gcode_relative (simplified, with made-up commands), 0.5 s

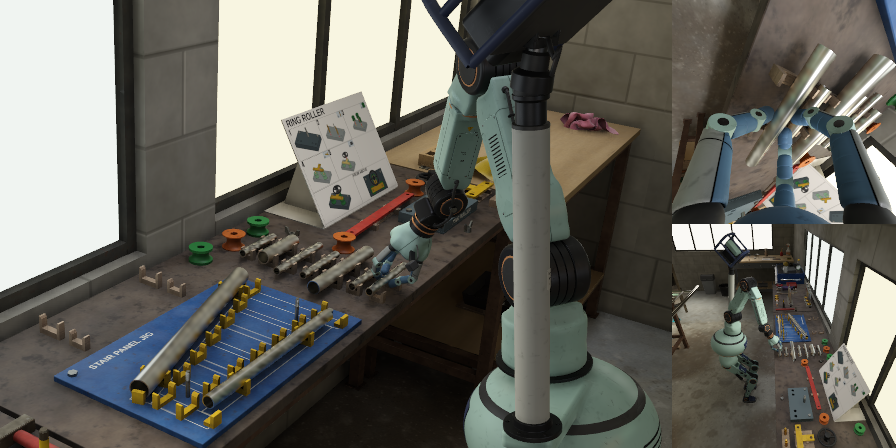R 370 -230 866, 47 -1 -88, 88 0 47, 20, tips 0 -21 146, 13 9 145, -14 9 144. Base. Camera -382 1378 1707, 45 -81 -38, -86 -51 7

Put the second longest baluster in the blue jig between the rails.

G91 G1 X27.3 Y41.2 Z63.8 A-0.6 B-8.5 C14.9 S2.9
